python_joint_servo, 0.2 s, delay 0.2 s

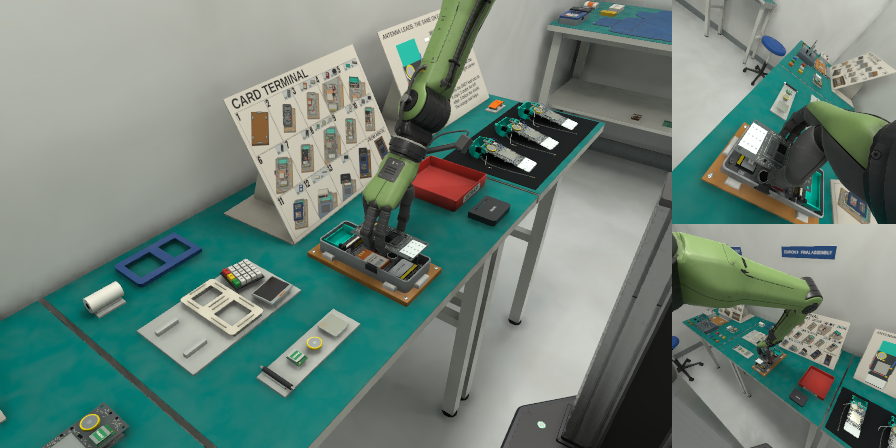R joints -52 62 87 -1 67, 221 -509 902, -2 0 -100, 99 -12 -2, 55, tips 15 12 125, 23 82 125, 6 82 125, -10 43 56. Torso joints 912. Base. Camera 898 -182 1443, -69 -45 -57, -54 84 0
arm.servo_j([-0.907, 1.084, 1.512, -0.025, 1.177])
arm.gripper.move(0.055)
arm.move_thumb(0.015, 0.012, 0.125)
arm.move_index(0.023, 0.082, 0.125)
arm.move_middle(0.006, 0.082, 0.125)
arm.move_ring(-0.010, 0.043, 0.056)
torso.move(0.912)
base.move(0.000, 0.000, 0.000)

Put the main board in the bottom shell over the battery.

arm.servo_j([-0.909, 1.086, 1.511, -0.023, 1.180])
arm.gripper.move(0.040)
arm.move_thumb(0.016, 0.026, 0.123)
arm.move_index(0.023, 0.073, 0.125)
arm.move_middle(0.006, 0.076, 0.123)
torso.move(0.902)
